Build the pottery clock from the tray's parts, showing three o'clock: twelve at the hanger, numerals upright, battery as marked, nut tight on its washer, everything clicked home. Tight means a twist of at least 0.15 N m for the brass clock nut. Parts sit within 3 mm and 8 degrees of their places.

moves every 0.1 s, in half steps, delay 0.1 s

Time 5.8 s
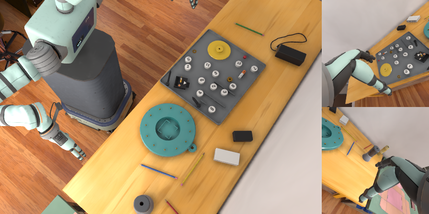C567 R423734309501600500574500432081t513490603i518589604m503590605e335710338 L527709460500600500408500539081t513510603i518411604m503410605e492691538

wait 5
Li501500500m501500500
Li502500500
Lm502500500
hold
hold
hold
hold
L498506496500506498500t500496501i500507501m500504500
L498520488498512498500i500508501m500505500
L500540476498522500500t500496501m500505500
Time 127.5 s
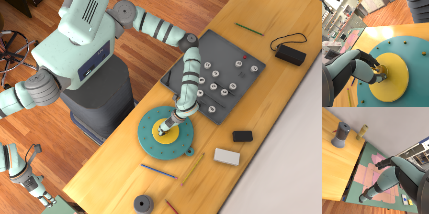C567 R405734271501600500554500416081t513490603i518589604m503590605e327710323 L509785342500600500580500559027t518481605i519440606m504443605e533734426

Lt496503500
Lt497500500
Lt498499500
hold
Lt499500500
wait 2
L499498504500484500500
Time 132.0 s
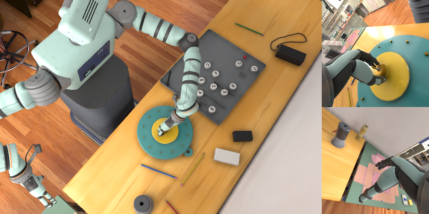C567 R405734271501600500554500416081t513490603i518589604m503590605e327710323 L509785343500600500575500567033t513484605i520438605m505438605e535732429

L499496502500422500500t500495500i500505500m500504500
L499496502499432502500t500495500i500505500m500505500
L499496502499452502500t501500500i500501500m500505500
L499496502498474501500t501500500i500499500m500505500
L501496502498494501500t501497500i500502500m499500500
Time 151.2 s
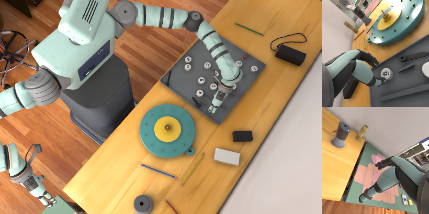C567 R405734271501600500554500416081t513490603i518589604m503590605e327710323 L567786372500600500541500591041t513487604i520434606m506434605e539727451

hold
L499504502
L499512502
L499524502
L499532502
L499528502
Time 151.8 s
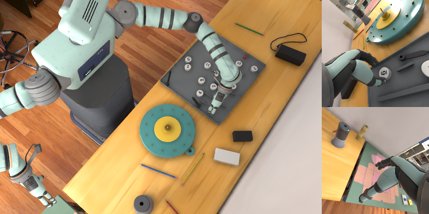C567 R405734271501600500554499416081t513490603i518589604m503590605e327710323 L567790372500600500541500591041t513487604i520434606m506434605e539730450

L498518501t500496500i500503500m500503500
L499508502t500494500i500509500m500508500
L499504502i500511500m500510500
Lt500495500i500506500m500505500
Lt500499500i500502499m499500500
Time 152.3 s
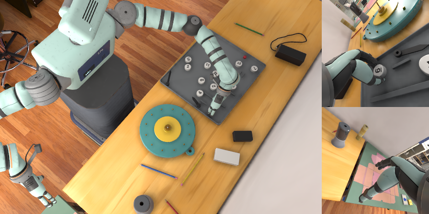C567 R405734271501600500554499416081t513490603i518589604m503590605e327710323 L567795372500600500541500591030t513483605i520441606m506441605e538732450

Lt500491499i500504499m500502499
Lt501484496i499507498m500506498
Lt502480494i499510497m500508497
Lt502481495
L499488502t502481495i499512497m500510497
L497472503
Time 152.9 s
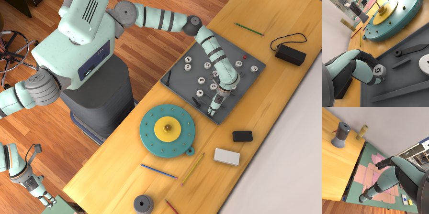C567 R405734271501600500554500416081t513490603i518589604m503590605e327710323 L567795372500600500541500591027t513481604i520441605m505442605e538732450

L488456501
L471446500500498500500e505462519
L445452495
L417472492500496500500
L395488490501494502500
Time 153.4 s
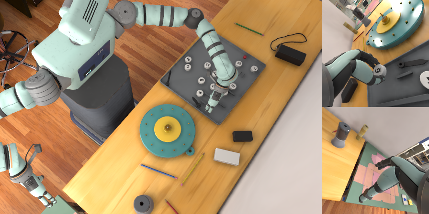C567 R405734271501600500554500416081t513490603i518589604m503590605e327710323 L558784371501600500540500592027t513481604i521442605m506442605e539723457

L380496488499492502500
L373498485498492501500
L372498486499492502500e501472487
L373496485501490502500e502474477
L374496487501490502500e502486462
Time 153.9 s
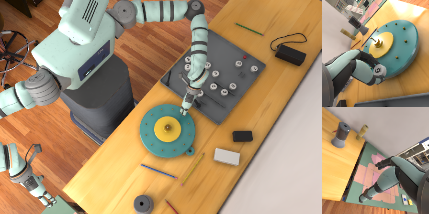C567 R405734271501600500554499416081t513490603i518589604m503590605e327709323 L525784367501600500532500595027t513482604i521442605m506442605e539716457

L376498489501492502500e502502456
L385498488499494502500
L408496490499496502500t503480495
L434496493
L462500496500498500500
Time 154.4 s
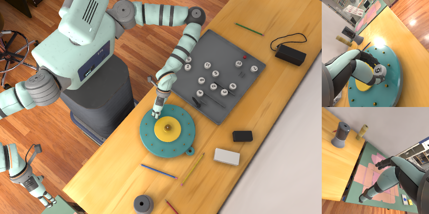C567 R405734271501600500554500416081t513490603i518589604m503590605e327710322 L496784363500600500527500596027t513482604i521442605m506442605e539719445

L484504500
L497504503
hold
hold
hold
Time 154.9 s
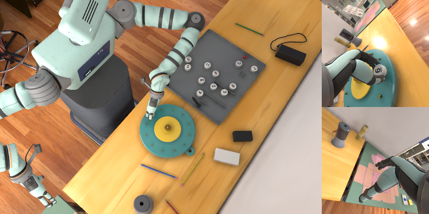C567 R405734271501600500554500416081t513490603i518589604m503590605e327710322 L492785363500600500526500597027t514482604i521442605m506442605e539721444

hold
hold
L501498504
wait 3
L501500502500498500500t504470489i497516495m499513495
L501504502498496501500t505462482i496521492m499518492
L501508502t505461482i496522492
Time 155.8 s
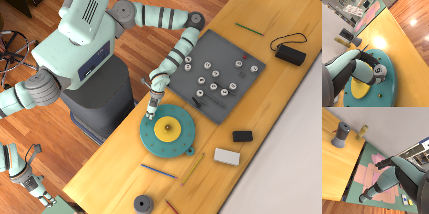C567 R405734271501600500554500416081t513490603i518589604m503590605e327710322 L493785363500600500525500597026t514481604i521442605m505443605e539722444

L501510502500498500500i497523492m499519492
L501510502t504461481
L499508502
L499510502
L499510502
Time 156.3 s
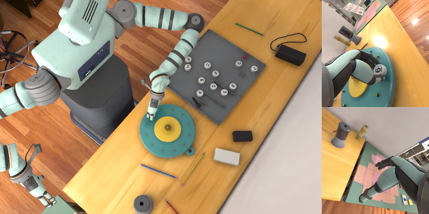C567 R405734271501600500554499416081t513490603i518589604m503590605e327710322 L493789363500600500524500597025t514481604i522443606m506443605e539724444

L499512502
L499518502
L499518502
hold
hold
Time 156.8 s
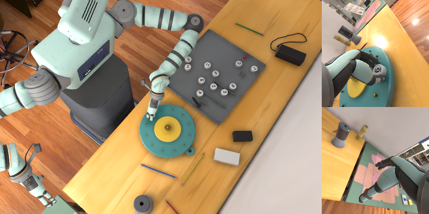C567 R405734271501600500554499416081t513490603i518589604m503590605e327710322 L493789363500600499524501597025t513481604i522444605m505444605e539725444

L499508502t502478494i497511497m500510497
L499500502t500499500i500500501m500500501
L499498502t500501500i500499500m500499500
Lt500501500i500499500m500498500
Lt500501499i500498499m500498499
L499496502t501500500i500499500m500499500
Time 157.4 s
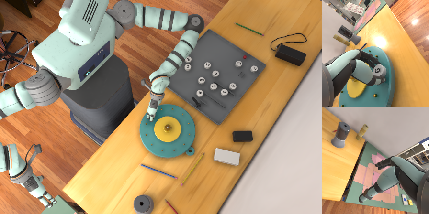C567 R405734271501600500554500416081t513490603i518589604m503590605e327710322 L493789363500600500524500597031t513485604i522442605m505441605e539725444

L501482502t500505500i500493500m500493500
L503466503500498500500i499492500m500492500
L514468506500488500500t500503500i498494500m500494500
L532478512500474500500m500498500
L559488519500452500500t500499500
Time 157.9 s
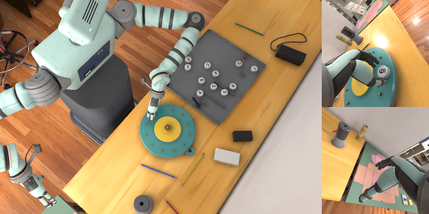C567 R404734271501600500554499416081t513490603i518589604m503590605e327710323 L496784364500600500514500599042t513488604i521434605m505434605e539721447

L583496529500432500500
L596498540500420500500
L602498546500412500500
L602498555500410500500e496490538
L598498562499410498500e496486532
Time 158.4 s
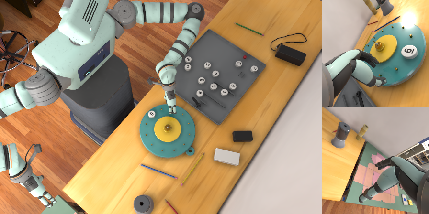C567 R405734271501600500554499416081t513490603i518589604m503590605e327710323 L519783373499600500450500586041t513488604i520434606m505434605e539720460

L592498568501408498500e497488526
L585500576502408499500e497486519
L581498581502410499500
L576498587502410499500
L567498591502410499500
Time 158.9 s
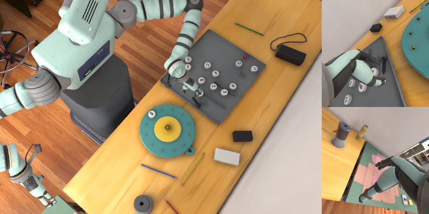C567 R405734271501600500554500416081t513490603i518589604m503590605e327710322 L545783395499600499401499510041t513488604i520434606m505434605e538715468

L559500592502416499500
L545500579502432499500
L531502560502448499500
L516510535502470499500
L506516515502488499500
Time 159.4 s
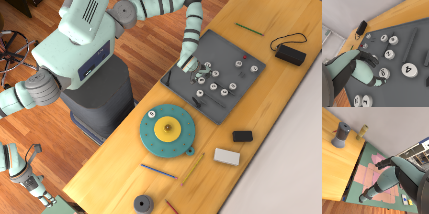C567 R405734271501600500554499416081t513490603i518589604m503590605e327710322 L556784412499600499410499457041t513488604i520434606m505434605e537713472

L501510504
L499502502
hold
hold
L500504500
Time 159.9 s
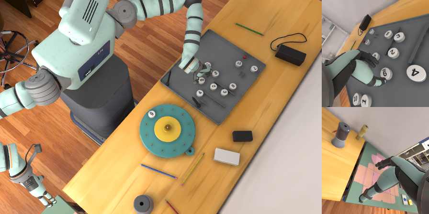C567 R405734271501600500554499416081t513490603i518589604m503590605e327710322 L556787413500600500411500454041t513488604i520434606m505434605e537714472

L499512498499500498500
L500524500
L500532500
L501526502
L499516502t500497500i500503500m500503500
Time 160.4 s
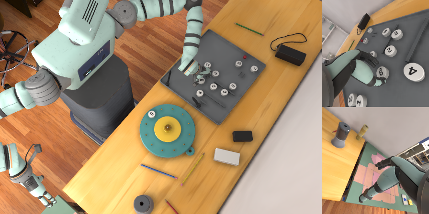C567 R405734271501600500554500416081t513490603i518589604m503590605e327710322 L557793413500600500411500454041t513488604i520434606m505434605e537718470

L498508501t500491500i500509500m500508500
L498504501t500498500i500501500m500501500
Lt500492499i499504499m500503499
Lt500501500i500505500m500501500
Lt500496500i500504500m500503500
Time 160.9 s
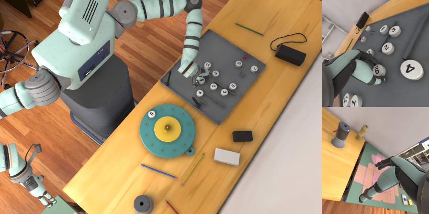C567 R405734271501600500554499416081t513490603i518589604m503590605e327710322 L557795413500600500411500454031t513482604i520439605m505438605e538719470

Lt500490498i499506499m500505499
L499494502t501483496i499507498m500507498
L499482502t501487497i499505498m500505498
L498464501500502500500t501487497i499507498m500507498
L498450499500512500500
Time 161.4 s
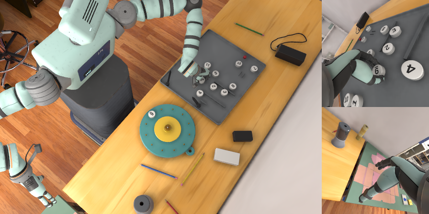C567 R405734271501600500554500416081t513490603i518589604m503590605e327710322 L557793413500600500411500455028t513481604i520441605m506440605e537717471

L496446495500524500500t501486497
L493464490500544500500t502486497
L490484486500564500500t502485497
L489494482500576500500t502483496i499508499m499508498
L485498477500582500500t502482495i499509498m499509497e484490540
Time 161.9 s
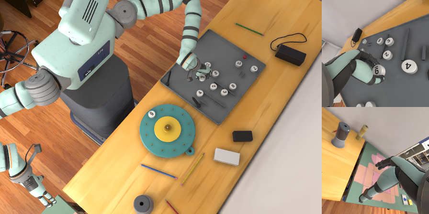C567 R405734271501600500554500416081t513490603i518589604m503590605e327710322 L555784410500600500400500493028t513481604i520441605m506440605e534713480

L482498472500586500500i499510498e485488529
L480496466500588500500t501482495
L477498463498586501500
L476498459498586501500
L475498455498586501500
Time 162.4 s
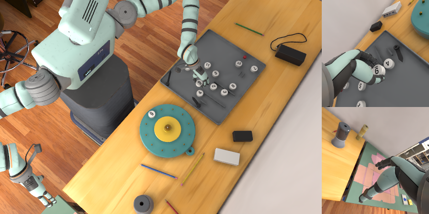C567 R405734271501600500554499416081t513490603i518589604m503590605e327710322 L550784401500600501426500568027t513480604i520441605m505440605e531711485

L473498456498586501500
L473498456499586502500
L475496455500586500500
L477496455500586500500
L476498453498586501500
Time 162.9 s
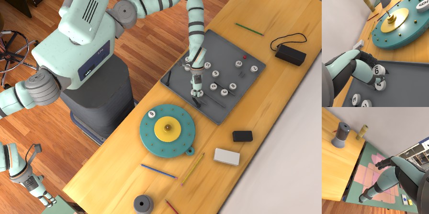C567 R405734271501600500554499416081t513490603i518589604m503590605e327710322 L543784388501600501499499600027t513480604i520441605m505440605e535712476

L473498454498586501500
L471496454498588501500e518540422
L473496456500586500500e515534411
L473496456500586500500e508532402
L474498459500586500500e501528398
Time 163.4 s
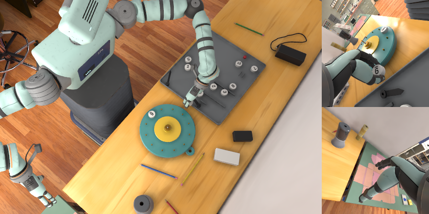C567 R405734271501600500554499416081t513490603i518589604m503590605e327710323 L536784375500600500573499569027t513480604i520441605m505440605e539722455

L478496465500586500500e493518394
L482496472500584500500e487514394
L483496476499584498500e478516400
L486498481501580498500e473518410
L490498486501572498500
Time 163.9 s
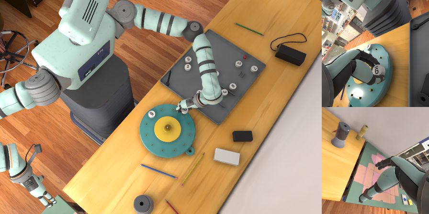C567 R405734271501600500554499416081t513490603i518589604m503590605e327710323 L531784366499600499600501494027t513480604i520441605m505440605e535727428

L493498491501554498500
L496498495501534498500
L498502501499516498500
L499502504
L499502504
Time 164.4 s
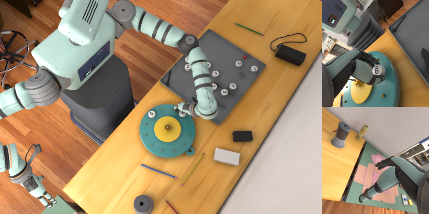C567 R405734271501600500554500416081t513490603i518589604m503590605e327710323 L530785364500600500591500459027t513480604i520441605m505440605e532727420

hold
hold
hold
L502500506t502472489i498515495m500514495
L502504506t504463483i497520493m500519493
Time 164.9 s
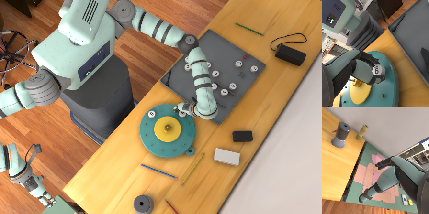C567 R405734271501600500554500416081t513490603i518589604m503590605e327710323 L530785364500600500591500459026t513480604i520442605m505440605e532728420

L500506506t504462482i497520493
L499508504i497521493m499520492
L499510502
L499510502t504462481
L499508502
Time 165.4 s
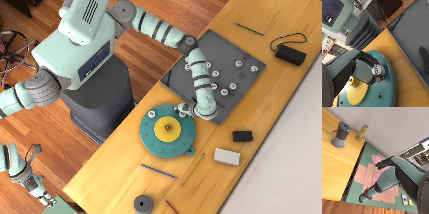C567 R405734271501600500554500416081t513490603i518589604m503590605e327710323 L530788364500600500591500459025t513479604i520443605m504441605e532730420

L499508502
L499512502
L499518502
L499518502
hold
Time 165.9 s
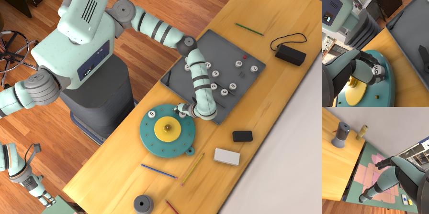C567 R404734272501600500554499416081t513490603i518589604m503590605e327710322 L530789364500600500591500459025t513480604i520443605m503442605e531731420

hold
L501508502t502479494i498510498m501510497
L501498502t500501500i500501500m500501500
L498498501500500500500i500499500m500499500
L499498502t500501500i500499500m499499500
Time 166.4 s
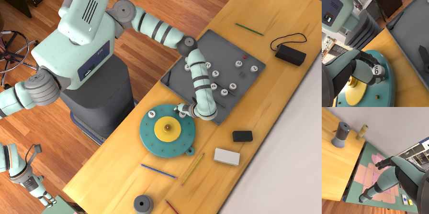C567 R405734271501600500554500416081t513490603i518589604m503590605e327710322 L530789364500600500591500459029t514482604i521441605m504440605e531731420

Lt500501500i500499500m500499500
L499494502
L501480502t499508500i500493500m500493500
L501466502500498500500i499491500m501493500
L506460507500488500500t499505500i499493500
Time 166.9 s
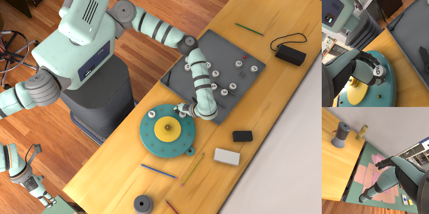C567 R405734271501600500554500416081t513490603i518589604m503590605e327710323 L530786364500600500592500460041t513488605i520435605m504434605e532728420

L514464513500476500500t500500499i500499500m501499500
L526478520500454500500t500498500i500501500m501501500
L539492527500434500500
L553498533498422501500
L563498539498416501500e517520584
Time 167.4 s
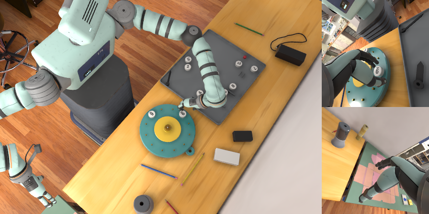C567 R405734271501600500554500416081t513490603i518589604m503590605e327710323 L539781369501600500600499508042t513488604i520434605m505434605e537726435

L568498543500414500500
L572498544500412500500
L572496544498412501500
L572498544498412501500
L572498544500412500500
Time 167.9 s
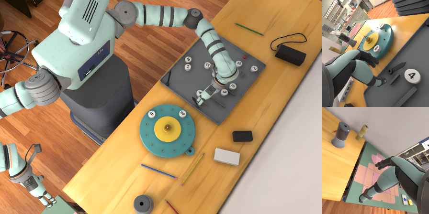C567 R405734271501600500554499416081t513490603i518589604m503590605e327710323 L559781381500600501560500580041t513487605i520434605m505434605e539727459

L572496544499414498500e492476562
L572496544499414498500e490470555
L569498541499412498500e491470544
L560498535499414498500e494472531
L550498532498420499500e495468520
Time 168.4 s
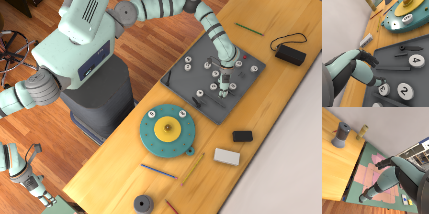C567 R405734271501600500554500416081t513490603i518589604m503590605e327710322 L578781392500600501481499598041t513487605i520434605m505434605e537719474

L537504523498436499500
L525512516500454500500
L513518509500472500500
L503520503500488500500
L499514502
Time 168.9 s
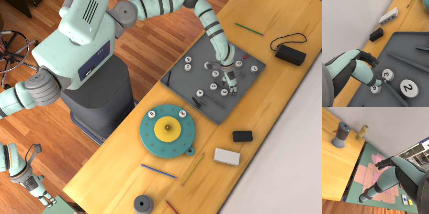C567 R405734271501600500554500416081t513490603i518589604m503590605e327710322 L585786396499600500446499584041t513487605i520434605m505434605e536716474

hold
hold
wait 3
L500496500
hold
L498496501
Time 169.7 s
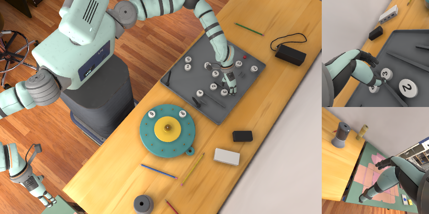C567 R405734271501600500554499416081t513490603i518589604m503590605e327710323 L585786396500600500446500584041t513487605i520434605m505434605e536717474

hold
hold
L498504501499498498500
L496514501
L497526503
L499534502
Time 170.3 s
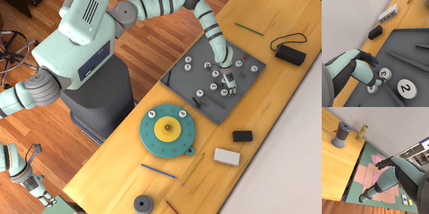C567 R405734271501600500554499416081t513490603i518589604m503590605e327710323 L585789396500600500445500583041t513487605i520434605m505434605e536718474

L499528502
L498518501t500498500i500503500m500503500
L498510501t500492500i500509500m500508500
L499504502t500497500i500504500m500504500
Lt500493499i500503499m500503499
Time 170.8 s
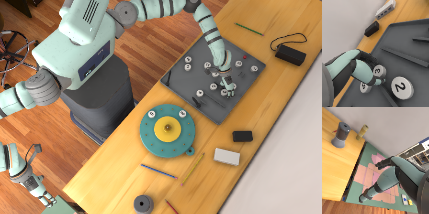C567 R405734271501600500554499416081t513490603i518589604m503590605e327710323 L585795396500600500445500583031t513483605i520439606m505439605e537721473

Lt501487497i499505498m500505498
Lt501481495i499509498m500509497
hold
L498494501i499509499m500509498
L498478501i499509498
